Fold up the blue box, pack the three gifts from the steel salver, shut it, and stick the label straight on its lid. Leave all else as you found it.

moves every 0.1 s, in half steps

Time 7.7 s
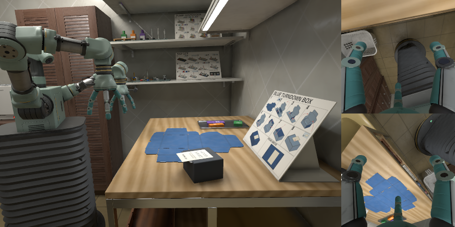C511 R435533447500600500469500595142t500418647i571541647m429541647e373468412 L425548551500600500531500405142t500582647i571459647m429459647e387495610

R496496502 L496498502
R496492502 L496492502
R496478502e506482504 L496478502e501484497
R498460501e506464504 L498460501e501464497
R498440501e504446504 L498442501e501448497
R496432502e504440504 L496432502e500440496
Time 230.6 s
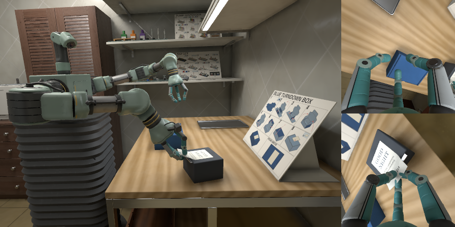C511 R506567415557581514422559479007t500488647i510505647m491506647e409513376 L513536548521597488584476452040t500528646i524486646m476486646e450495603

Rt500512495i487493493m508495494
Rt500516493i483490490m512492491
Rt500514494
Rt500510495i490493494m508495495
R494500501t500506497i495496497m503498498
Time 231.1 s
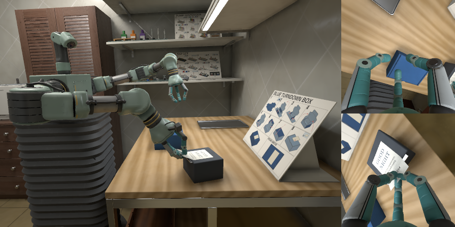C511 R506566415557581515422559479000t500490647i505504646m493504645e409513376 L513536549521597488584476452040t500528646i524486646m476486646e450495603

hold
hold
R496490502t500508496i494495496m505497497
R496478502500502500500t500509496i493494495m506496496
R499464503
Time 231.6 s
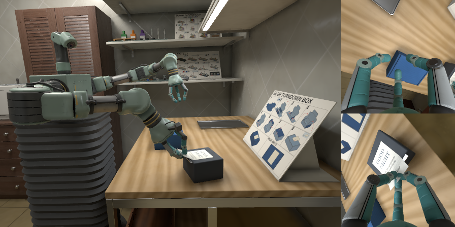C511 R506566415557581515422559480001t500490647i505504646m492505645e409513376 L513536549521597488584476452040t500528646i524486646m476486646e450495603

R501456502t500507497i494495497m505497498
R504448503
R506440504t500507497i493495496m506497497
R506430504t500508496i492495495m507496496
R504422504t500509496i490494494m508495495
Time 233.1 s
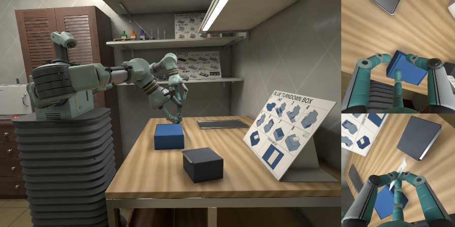C511 R504542443558581510420559486000t500492646i504504646m493504645e422499386 L513536549521597488584476452040t500528646i524486646m476486646e450495603

R483498609500508500500
R483498609500508500500
R485498608500508500500
R484498606500508500500 L499496498
R484498606500508500500 L506496477
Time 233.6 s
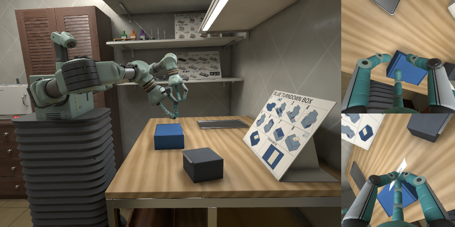C511 R501542465558581506420559491000t500492646i504504646m493504645e435496398 L513536549521597488584476452040t500528646i524486646m476486646e450495603

R482496607500508500500 L516498452
R482498607500508500500 L525498429
R484498606500508500500 L529498419
R484498606500508500500 L529498416500500500500
R484496606500508500500 L529496419
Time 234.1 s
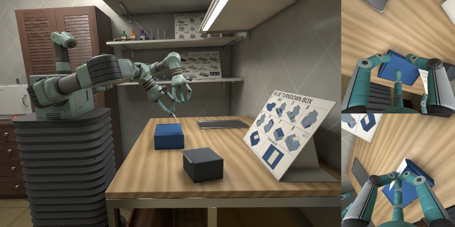C511 R499542486558581503419558496000t500492646i504504646m493504645e446492417 L518536536521597488584476452040t500528646i524486646m476486646e454494590

R482496607500508500500 L529496419
R484496602500508500500 L526496422
R487498576 L518496442
R492498542502504499500 L508498467
hold
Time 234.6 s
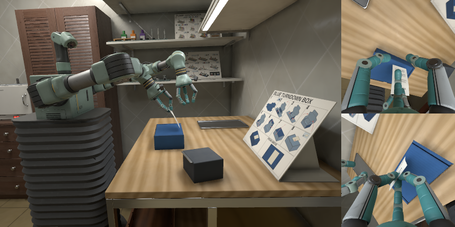C511 R496542504558581500419558499000t500492646i504504646m493504645e452489435 L523536522521597488584476452040t500528646i524486646m476486646e457493573

hold
hold
hold
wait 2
L497496499
R499498498
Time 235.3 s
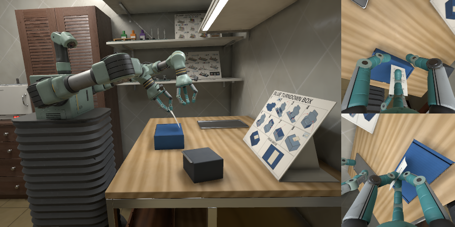C511 R496542505559581500419559500000t500492646i504504646m493504645e452490435 L523536522521597488584476452040t500528646i524486646m476486646e457493573

hold
hold
hold
hold
R498512501493502499500
R498528501487504500500
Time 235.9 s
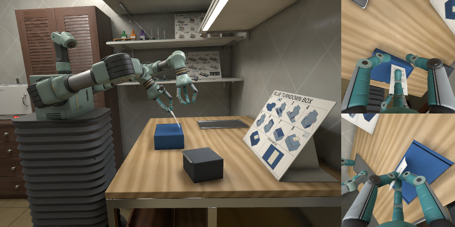C511 R496543504559581499419559500000t500492646i504504646m493504645e452490435 L523536522521597488584476452040t500528646i524486646m476486646e457493573

R494542501487504500500
R487544500
R476542501
R470540499i486489489m513492491 L496502500500496500500
R466538499 L494518501500478500500
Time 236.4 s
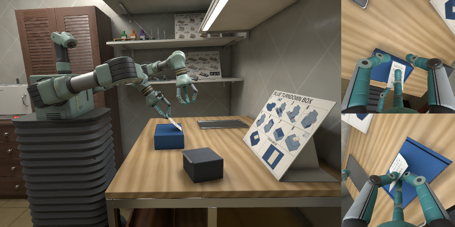C511 R493552504558581494419558498000t500493646i504505646m493505645e454493439 L523536522521597488585476453040t500528646i524486646m476486646e457493573

R466538499 L488536504500456500500e509534500
R466538499 L485550505500438500500
R469540500e504516504 L483556506500430500500
R473542500e504508507 L476564505500436500500
R480542501e504506512 L470566504500448500500
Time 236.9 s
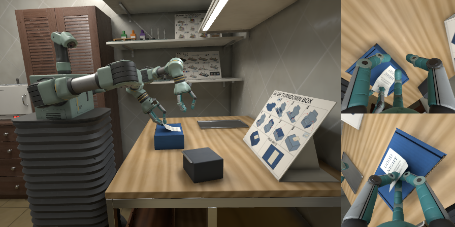C511 R487561504559581494419559498000t500493646i504504646m493505645e455496440 L521547523524597498597476491040t500528646i524486646m476486646e458500575

R487528500e503504510 L472550503500468500500
hold
R496502500
hold
hold
hold
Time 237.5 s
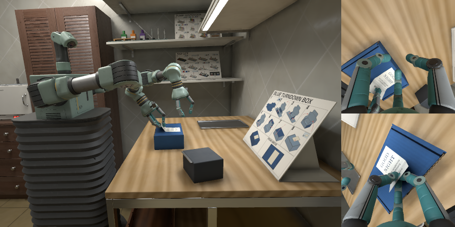C511 R486564504559581494419559498000t500493646i504504646m493505645e455496441 L518552524524597500597476501040t500528646i524486646m476486646e458504577

L491502473
L487508446
L481512422
R497498499 L482516420
L478524428
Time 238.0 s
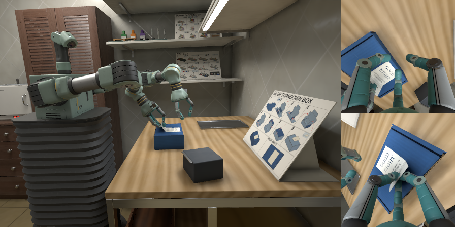C511 R486564504558581494419558498000t500493646i504504646m493505645e455496441 L516554514524597500597476500040t500528646i524486646m476486646e459505569

L476534443
L475540459
L475540472
L479536484
L480532492
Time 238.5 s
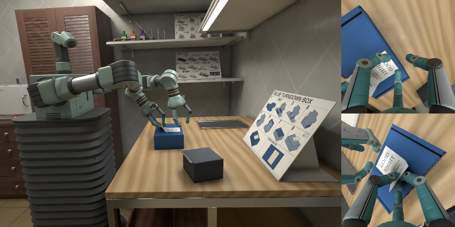C511 R486564504558581494419558498000t500493646i504504646m493505645e455496441 L512562505524597500597476500040t500528646i524486646m476486646e460510564

L486528498
L489524501
hold
L496508502
hold
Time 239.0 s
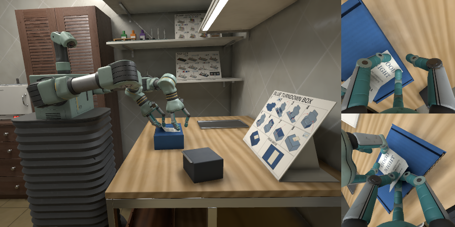C511 R486564504559581494419559498000t500493646i504504646m493505645e455496441 L510566504524597500597476500039t500528646i524487646m476487646e460513565

Ri486490490 Li501498501
Lm499498501
Li501497501
Rt500495499 Li501497502m499498502
hold
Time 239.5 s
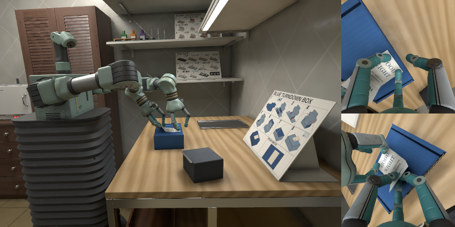C511 R486564504558581494419558498000t500492646i504503645m493504645e455496441 L510566504524597500597476500039t500528646i524487646m476487646e460513565

Rt500495499 Lm499497502
Rt500495499 Li502496501
Rt500495499 Li502496501
Rt500495499
Rt500494499 Lm498497501
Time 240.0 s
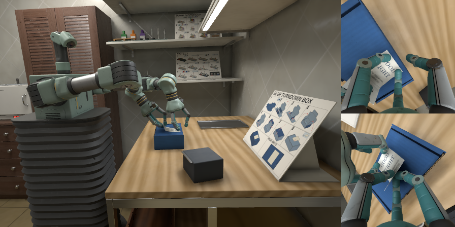C511 R486564504558581494419558498004t500481645i504498644m493499643e455496441 L510566504524597500597476500039t500528646i524487646m476486646e460513565

Rt500494499 Li502496501
Rt500491501
Rt500490502
Li502495502m497497502
hold
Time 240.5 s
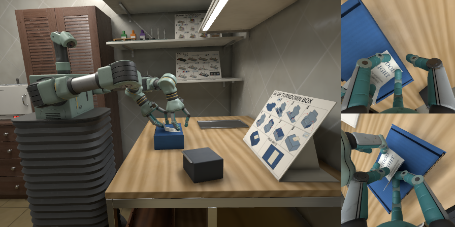C511 R486564504558581494419558498012t500469646i504497644m493498643e455496441 L510566504524597500597476500040t500528646i524486646m476486646e460513565

hold
hold
R487496502 Li503495501
R475496499
R460494496
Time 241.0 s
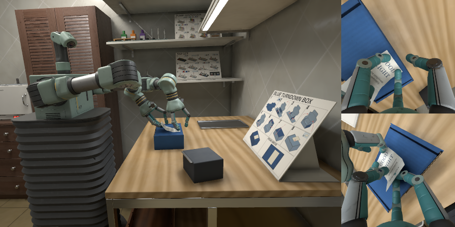C511 R484564504559581494419559498013t500468646i504497644m493498643e455496441 L510566504524597500597476500040t500528646i524486646m476486647e460513564

R452490488
R445484476 Lm496497501
R442476460 Li503496501
R453466432500500504500
R466458405500500509500 Li504496502
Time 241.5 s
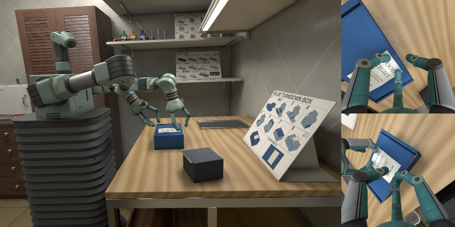C511 R474560497558581494419558498013t500468646i504497644m493498643e453492437 L510566504524597500597476500040t500528646i524486646m476486646e460513565

R484454383500500513500
R492452372502500517500
R499452369502500517500
R501450368504500516500 Li505496502m496496502
R501452368504500516500
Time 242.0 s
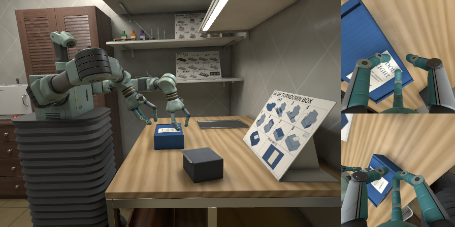C511 R473551471549587496413549499013t500468646i504497644m493498643e439489407 L510566504524597500597476500040t500528646i524486646m476486646e460513565

R501450368504500516500
R499450369502500517500
R500452375502500517500
R499466413e429496444
R499480453e462494474
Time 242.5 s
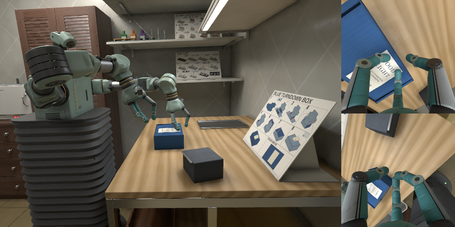C511 R473542446539592498408539500013t500468646i504497644m493498643e419489386 L510566504524597500597476500040t500528646i525486646m476486646e460513565

Re491496496
R500496500498500501500 Li504496502
hold
Lm495497502
Li504497503
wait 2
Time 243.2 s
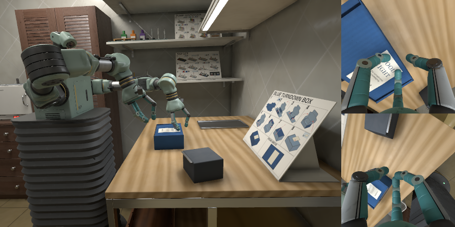C511 R473542445539592497408539499013t500468646i504497644m493498643e417488385 L510566504524597500597476501041t500528646i524486647m475486647e460513565

R500498504 Lm495497502
R501498506 Li505496502
hold
hold
Lm496497502
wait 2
L496492502i505496501
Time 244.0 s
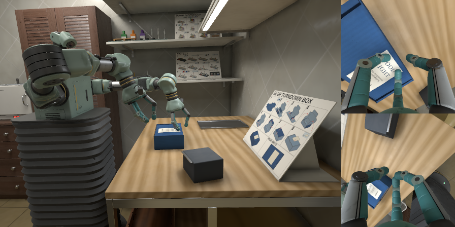C511 R473542446539592497408539499013t500468646i504497644m493498643e418488385 L510566504524597500597476500041t500528646i524486647m476486647e460513564

L495480503
L477472503500500509500
L456470502499500521500i500501499m500500499
L438474502499500530500i497503499m503502498
L431482501498500532500i496503499
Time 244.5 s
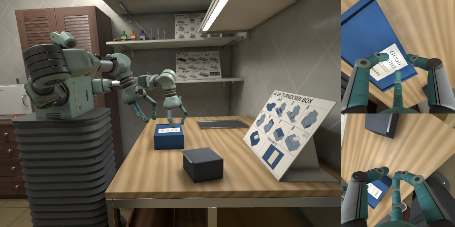C511 R473542446539592497408539499013t500468646i504497644m493498643e417488385 L503562504513599500599487501044t500528646i527484647m474484647e460509565

L436496501500500531500m502502499
L443510502500500527500
L459522503500500518500
L474530502
L487530502500500504500
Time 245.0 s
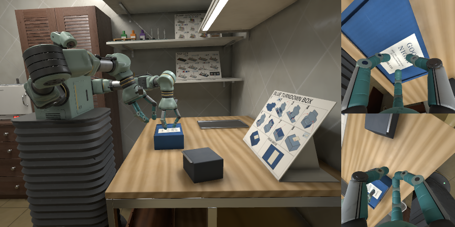C511 R473542446539592497408539499013t500468646i504497644m493498643e417488385 L494565504499600500600501501041t500528646i525486647m475486647e460510565

L495528503500500500500
L496518502500500496500
L496510502499500489500
Re503502501 L494508501500500487500e501520511
L495506503500500487500t500500501
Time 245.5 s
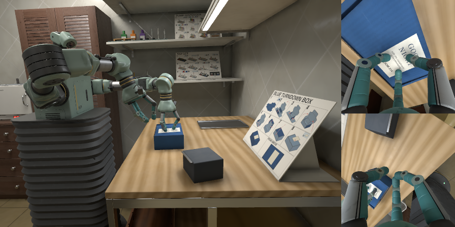C511 R473542446539592497408539499013t500468646i504497644m493498643e417488385 L494567504504600500600496500041t500529646i525486646m475487646e460513567

L496494502500500496500
L496480502500500509500
L481474503500500513500
L463474503500500513500
L460492504
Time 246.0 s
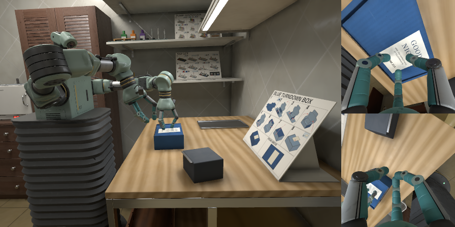C511 R473542446539592497408539499013t500468646i504497644m493498643e417488385 L491564504499600500600501501041t500528647i524486647m475486647e460511567

L470508504
L487520502
L496524500
L498518501500500496500
L496508502499500489500
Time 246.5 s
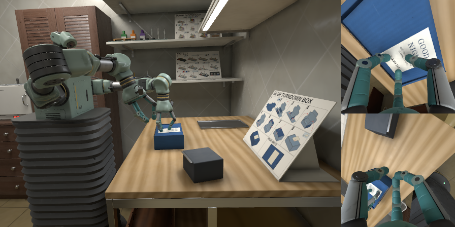C511 R473542446539592497408539499013t500468646i504497644m493498643e417488385 L489567504500600500600500501040t500527646i524486647m475486647e460514568

L494508501499500485500
L494506501499500485500t500502501
hold
hold
hold
Lm500499501
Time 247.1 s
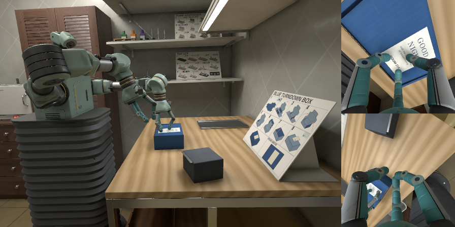C511 R473542446539592497408539499013t500468646i504497644m493498643e417488385 L488567504507600500600493501040t500528647i525486646m476487646e460514570

hold
hold
R495492498t500503500i517514502m481515503 L498486505500500504500t500508500i507494501m492494501
R490488494t500495500i530521503m473519503 L496464511499500512500t500516499i516489500m482488500
R487484491t500486500i533522503m467522503 L486444534500500513500t500523500i526483499m472482499
R484482490t500477500i534521501m471519501 L472432561499500512500t500526500i524486499m475486499
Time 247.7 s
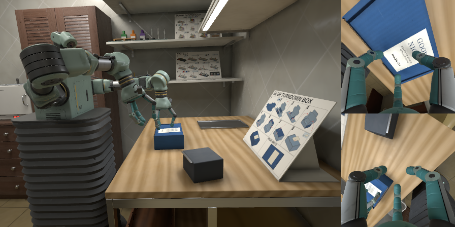C511 R472541444539592497408539499059t500460647i531516647m467517647e416488384 L487562506502600500600498501083t500547647i543474647m456474647e459511570

R484480490t500474500i529518500m474517500 L459432588t500527500i523488500m478488500
R484480490t500474500i527516500m476516500 L454436599t500527499i521489500m480489500
R484480490t500474500i525515500m476515500 L452438605t500526497i522488497m479488497
R486482489t500476498i524514496m476514496 L450440606t500522493i523487491m478488491e473474598
R486482489t500476492i523514490m477514490 L450440606t500524486i524486486m476487486
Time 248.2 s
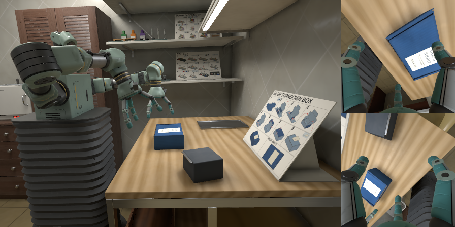C511 R469537442539592497408539499142t500419646i571541646m429541646e413487382 L478550526500600500600500501142t500588643i577456642m424456642e456504590

R486484489t500477486i523514485m476514485 L449442604t500524484i522487484m477487484
R490488494t500478484i521513484m479513484 L450442606t500518486
Rt500483487 L450442606
Rm493504494 L450442606
L454444599
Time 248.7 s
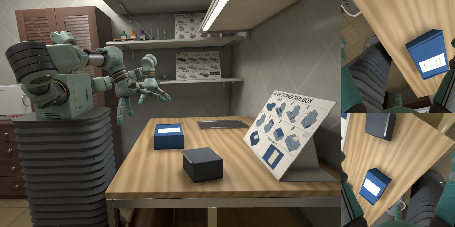C511 R468536441539592497408539499142t500391628i595555629m407554630e411487381 L469538547500600500600500501142t500609627i594446630m404445629e447497610

Ri501500499 L466458571
L479476539
hold
hold
hold
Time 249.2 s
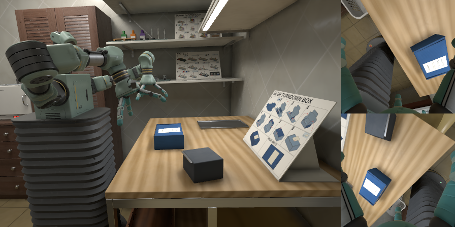C511 R468536441539592497408539499142t500391627i594554629m406555630e411487381 L465534554500600500600500501142t500609627i594446630m404445629e441494617

hold
R496496502
hold
R494494501
hold
hold
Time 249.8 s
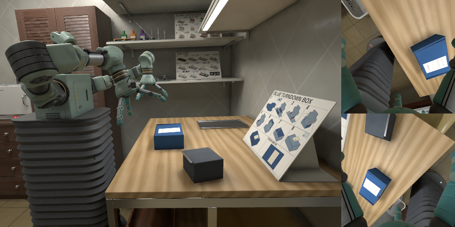C511 R468536441539592497408539499142t500391627i594554629m406555630e411487381 L465534554500600500600500501142t500609627i594446630m404445629e441494617

L498498501
hold
hold
hold
hold
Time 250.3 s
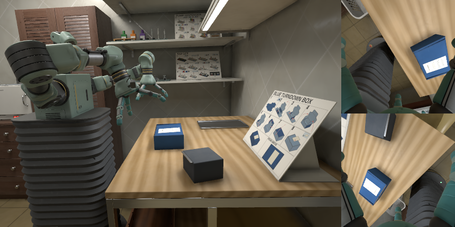C511 R468536441539592497408539499142t500391627i594554629m406555630e410487381 L465534554500600500600500501142t500609627i594446630m404445629e441494617

hold
hold
hold
hold
hold
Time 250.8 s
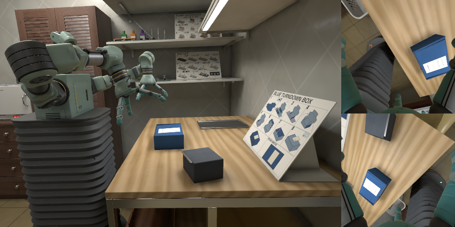C511 R468536441539592497408539499142t500391627i594554629m406555630e410487381 L465534554500600500600500501142t500609627i594446630m404445629e441494617

done
